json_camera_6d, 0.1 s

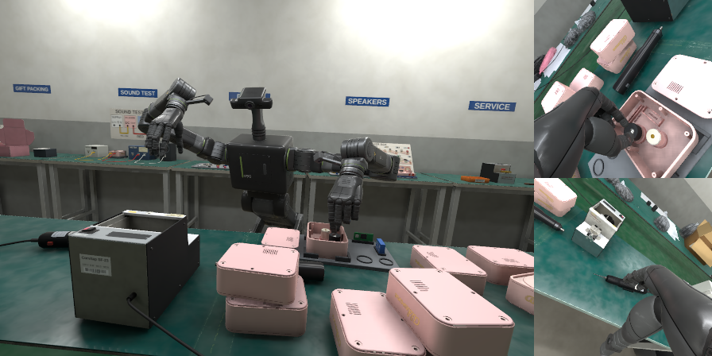R -299 -83 791, -5 98 17, -16 16 -97, 96, tips 15 -12 123, 21 106 124, 4 106 125, -13 107 122, -28 104 102. L 176 128 648, -4 98 17, 49 -13 86, 2, tips 15 -34 124, 16 -59 126, 6 -43 74, -10 -40 66, -21 -39 60. Base. Camera 303, 5 -98 -17
{"right": {"position": [-0.299, -0.083, 0.791], "rotation": [0.986, 0.073, -0.152, -0.162, 0.164, -0.973], "gripper": 0.096, "thumb": [0.015, -0.012, 0.123], "index": [0.021, 0.106, 0.124], "middle": [0.004, 0.106, 0.125], "ring": [-0.013, 0.107, 0.122], "little": [-0.028, 0.104, 0.102]}, "left": {"position": [0.176, 0.128, 0.648], "rotation": [-0.870, -0.119, 0.479, 0.492, -0.130, 0.861], "gripper": 0.002, "thumb": [0.015, -0.034, 0.124], "index": [0.016, -0.059, 0.126], "middle": [0.006, -0.043, 0.074], "ring": [-0.010, -0.040, 0.066], "little": [-0.021, -0.039, 0.060]}, "base": [0.000, 0.000, 0.000]}

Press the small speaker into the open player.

{"right": {"position": [-0.299, -0.083, 0.791], "rotation": [0.986, 0.073, -0.151, -0.161, 0.163, -0.973], "gripper": 0.096, "thumb": [0.015, -0.012, 0.123], "index": [0.021, 0.106, 0.124], "middle": [0.004, 0.106, 0.125], "ring": [-0.013, 0.107, 0.122], "little": [-0.028, 0.104, 0.102]}, "left": {"position": [0.176, 0.134, 0.650], "rotation": [-0.870, -0.119, 0.479, 0.491, -0.131, 0.861], "gripper": 0.000, "thumb": [0.015, -0.036, 0.124], "index": [0.016, -0.058, 0.125], "middle": [0.006, -0.044, 0.074], "ring": [-0.010, -0.040, 0.065], "little": [-0.021, -0.039, 0.060]}, "base": [0.000, 0.000, 0.000]}
